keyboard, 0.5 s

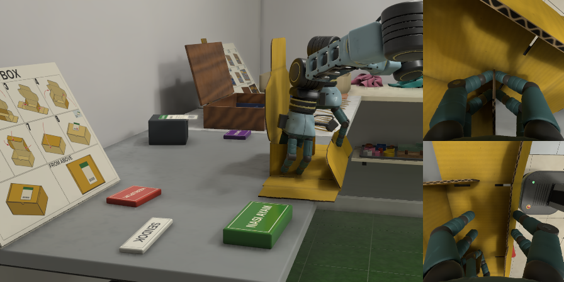R 277 275 1421, 1 100 0, 96 -1 -27, 62, tips 18 -39 131, 19 39 131, -19 39 131, -19 -37 131. L 182 321 1302, -16 99 -2, 16 1 -99, 0, tips 18 8 127, 19 -6 127, -19 -5 127, -19 8 127. Base. Camera 1139, 0 19 98, 100 1 0

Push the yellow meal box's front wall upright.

R> a14 f11 w3 z4 index 0 1 0 middle 0 1 0
